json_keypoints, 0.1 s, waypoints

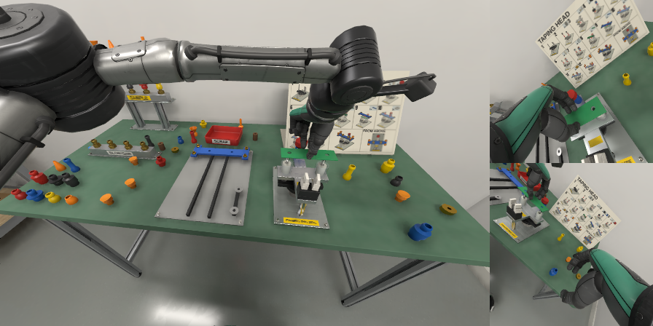R 318 -379 215, -1 0 -100, 98 18 -1, 42, tips 15 18 124, 23 75 125, 7 75 125, -10 40 66, -21 39 59. L 505 -101 167, 1 0 -100, -100 -3 -1, 22, tips 14 -28 124, 24 -64 125, 7 -67 125, -10 -42 56, -22 -42 51. Base. Head 7 31. Camera 166 11 405, 75 10 -65, 12 -99 -2
{"right": {"points": [319.3, -378.2, 335.1, 287.3, -384.1, 215.5, 348.4, -373.0, 214.7], "thumb": [14.6, 18.3, 124.2], "index": [23.4, 75.2, 125.4], "middle": [6.7, 75.5, 124.9], "ring": [-9.5, 39.8, 66.1], "little": [-21.1, 38.6, 59.5]}, "left": {"points": [503.4, -100.8, 287.2, 483.5, -101.6, 167.0, 525.9, -100.4, 167.5], "thumb": [14.3, -28.3, 124.1], "index": [23.5, -64.3, 124.8], "middle": [6.7, -67.1, 125.1], "ring": [-10.0, -42.0, 56.3], "little": [-22.0, -41.5, 50.9]}, "base": [0.0, 0.0, 0.000], "head": [0.121, 0.540]}

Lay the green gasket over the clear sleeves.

{"right": {"points": [319.2, -378.3, 335.2, 287.5, -384.4, 215.6, 347.9, -373.5, 214.8], "thumb": [14.8, 18.9, 124.2], "middle": [6.7, 75.0, 124.9], "little": [-20.9, 38.6, 59.5]}, "left": {"points": [503.4, -101.1, 283.6, 490.7, -101.8, 163.5, 519.0, -101.0, 163.8], "thumb": [16.1, -37.8, 121.0], "index": [23.1, -60.7, 123.9], "middle": [6.2, -62.4, 124.0], "ring": [-10.4, -41.5, 56.9], "little": [-21.7, -41.5, 50.8]}, "base": [-0.3, -0.1, -0.001], "head": [0.118, 0.539]}
